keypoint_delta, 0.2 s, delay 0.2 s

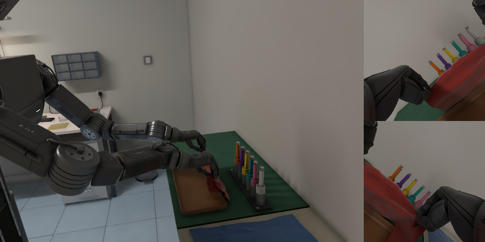R 79 453 759, 53 85 8, 84 -53 12, 0, tips 13 26 102, 17 34 102, 3 35 104, -10 39 103, -23 40 92. L 51 452 947, 52 85 8, -84 53 -13, 0, tips 14 -35 103, 17 -47 106, 4 -45 106, -11 -39 102, -23 -42 92. Base. Camera 564, -2 32 95, 100 7 0

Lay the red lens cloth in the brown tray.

R461531494470513495480513497t501505499i499497499m500498499r500501500l500500500 L462530493473512497475516498t501489495i500509497m501504497r500500500l500500500 B500500500
